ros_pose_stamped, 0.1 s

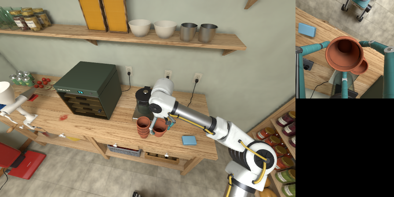R 498 27 287, 0 -1 -100, -1 100 -1, 83, tips 0 -49 199, 41 23 199, -42 23 199. Base. Head 13 47. Camera 150 12 894, 67 16 -73, 22 -97 0
pose: {position: {x: 0.4984, y: 0.0270, z: 0.2870}, orientation: {x: -0.004, y: 1.000, z: -0.006, w: 0.002}}
gripper: {position: 0.0832}
thumb: {thumb_x: 0.0000, thumb_y: -0.0489, thumb_z: 0.1993}
index: {index_x: 0.0413, index_y: 0.0234, index_z: 0.1991}
middle: {middle_x: -0.0415, middle_y: 0.0233, middle_z: 0.1994}
base: {forward: 0.0000, left: 0.0000, turn_left: 0.000}
head: {pan: 0.226, tilt: 0.815}

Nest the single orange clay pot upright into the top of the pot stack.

pose: {position: {x: 0.5301, y: 0.0829, z: 0.2850}, orientation: {x: -0.003, y: 1.000, z: -0.005, w: 0.006}}
gripper: {position: 0.0682}
thumb: {thumb_x: 0.0010, thumb_y: -0.0407, thumb_z: 0.1986}
index: {index_x: 0.0303, index_y: 0.0165, index_z: 0.1981}
middle: {middle_x: -0.0314, middle_y: 0.0174, middle_z: 0.1984}
base: {forward: 0.0002, left: 0.0002, turn_left: 0.000}
